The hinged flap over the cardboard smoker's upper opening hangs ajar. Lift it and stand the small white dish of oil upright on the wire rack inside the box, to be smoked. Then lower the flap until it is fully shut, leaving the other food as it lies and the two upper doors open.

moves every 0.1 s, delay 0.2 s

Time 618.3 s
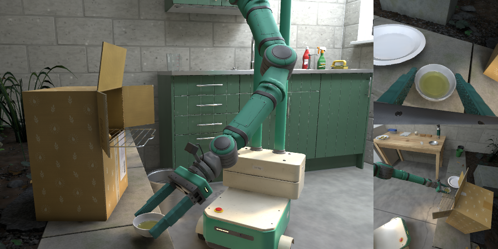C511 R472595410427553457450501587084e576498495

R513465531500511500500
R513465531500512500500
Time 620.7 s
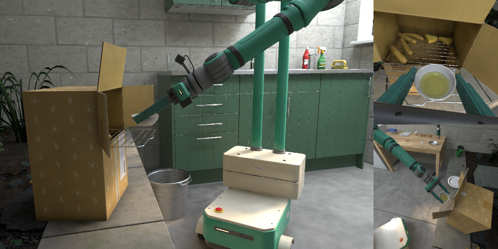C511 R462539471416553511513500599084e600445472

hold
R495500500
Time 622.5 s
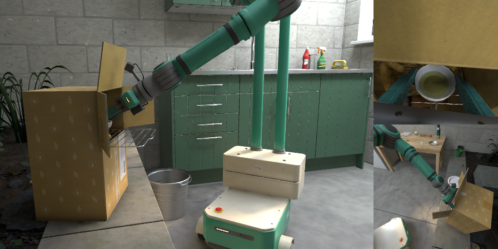C511 R424545474416553511513500599084e565453466

hold
hold
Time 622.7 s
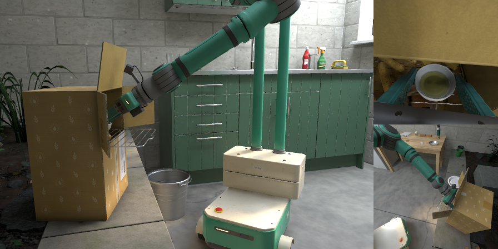C511 R424547474416553511513500599084e564454466

hold
hold
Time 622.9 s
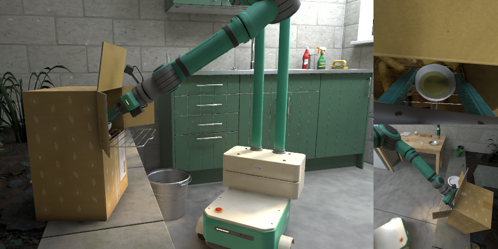C511 R424547474416553511513500599084e564455467

hold
hold
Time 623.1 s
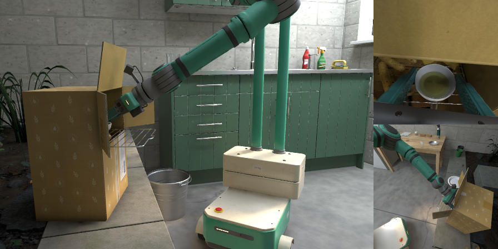C511 R424547474416553511513500599084e564454466

hold
R500500500500500500523
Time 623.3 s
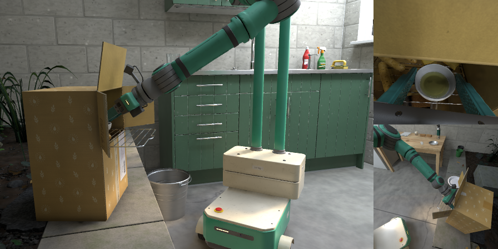C511 R424547474416553511513500599084e564454466

hold
hold
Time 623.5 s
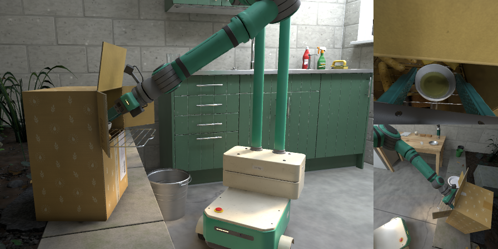C511 R424547474416553511513500599084e564454466

hold
R501500500
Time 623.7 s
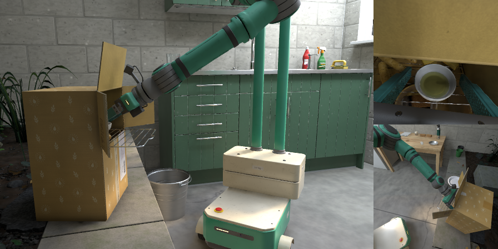C511 R424547474416553511513500599107e564454466

R506498499
R513495498
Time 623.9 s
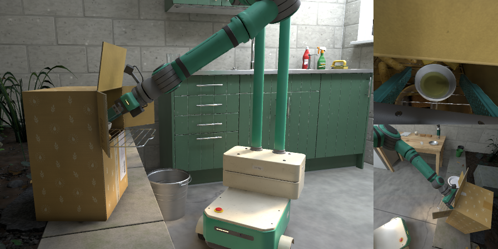C511 R424547474416553511513500599107e564454466

R522491497
R530487496
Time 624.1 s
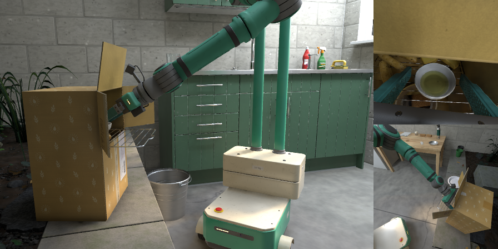C511 R426546474416553511513500599107e565454466

R537485495
R541483494
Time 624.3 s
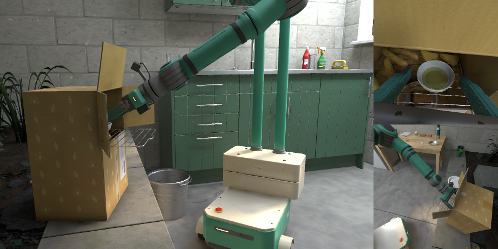C511 R431544473416553511513500599107e570452466

R545481494
R546478492500499500500
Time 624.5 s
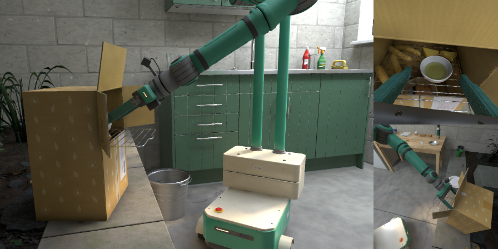C511 R440540472416553511512500599107e577449466

R542472492500497499500
R534464493501495499500
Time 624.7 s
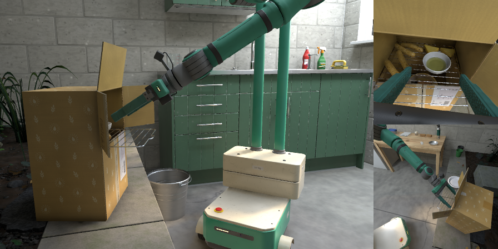C511 R450536470416553510512500599107e587445467

R521456493501492498500
R510450493501490497500
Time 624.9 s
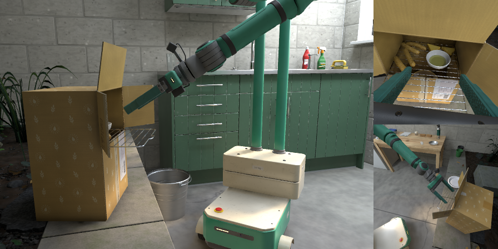C511 R458529468416554508509500600107e596438468

R502447494500488497500e499441499
R500447494500487497500e495442502
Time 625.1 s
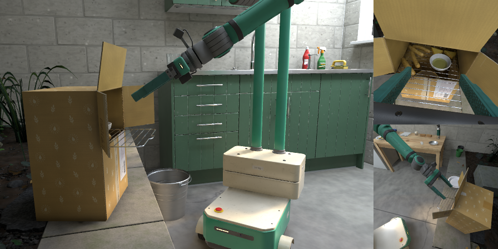C511 R462522467416555504504499600107e601428469

R499448495501487496500e491440504
R499448495501487496500e487438507
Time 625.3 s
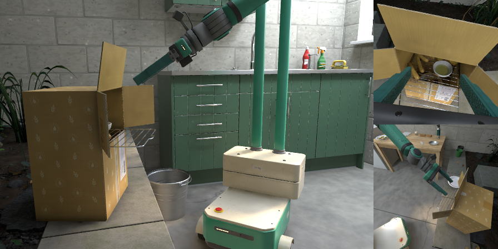C511 R462511466418557496495499600107e600415469

R498449495500488497500e484437511
R494453495500489497500e478440512
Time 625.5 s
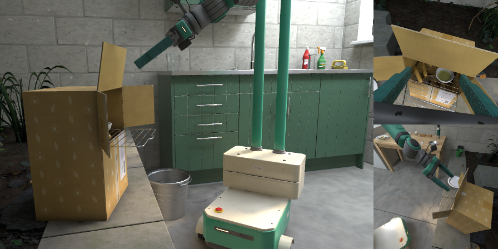C511 R462497464421560487483499599107e599402469

R485465496500491497500e471454509
R475478498501494497500e467473502
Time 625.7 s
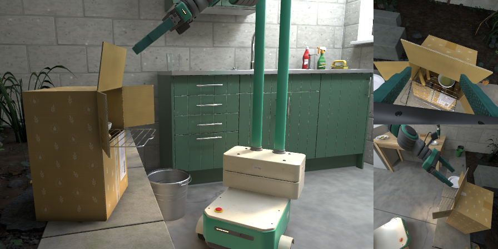C511 R462486463424562480474500597107e595388472

R465491499501497496500e464494493
R459500500501499496500e462508488
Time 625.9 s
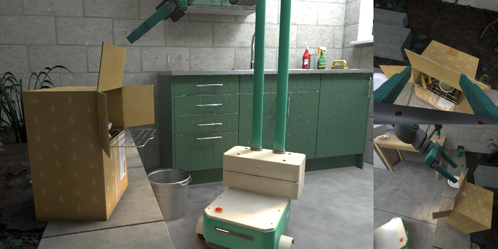C511 R458479463427564475468500595107e589377474

R458504502501500497500e463515487
R463504502501500497500e467515489
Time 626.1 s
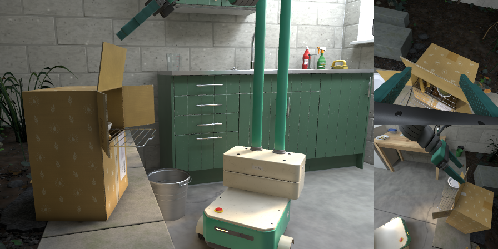C511 R450478462429566475466500594107e582375473

R472503501e475511493
R482501500500500499500e484507496
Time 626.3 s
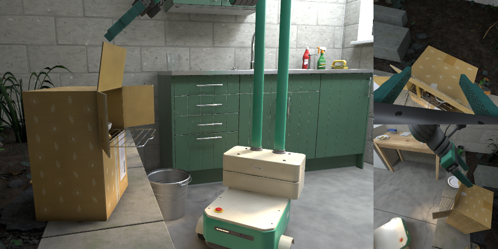C511 R441479463431568476467500594107e573378470

R493500500500500499500e494504498
R498500500
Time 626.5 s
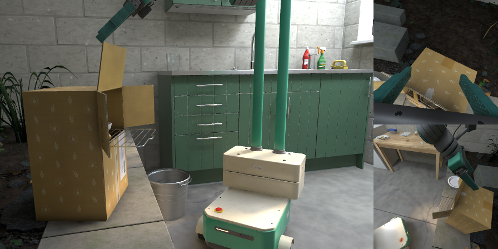C511 R436480463432569476467500594107e567380469

hold
hold
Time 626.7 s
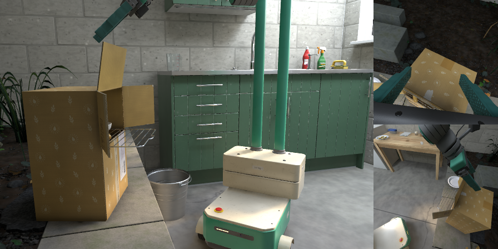C511 R435480463432570476467500594107e566381468

R500506500500500500521
R500512500
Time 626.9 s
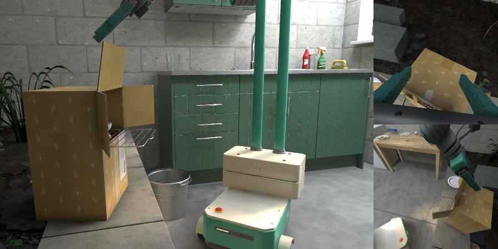C511 R435480463432569476467500594107e566381468

R501517500
R504519500
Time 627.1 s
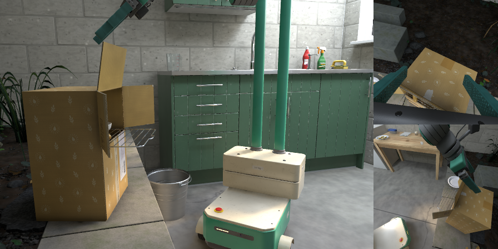C511 R435481463432569476467500594124e566382468

R513516500
R521512499
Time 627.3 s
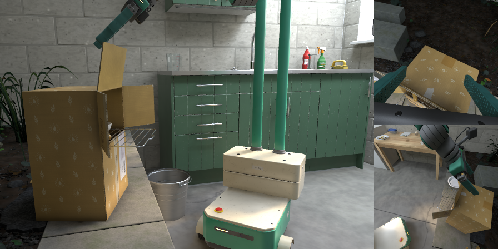C511 R435485463432570476467500594128e566386467

R525511499
R525515499
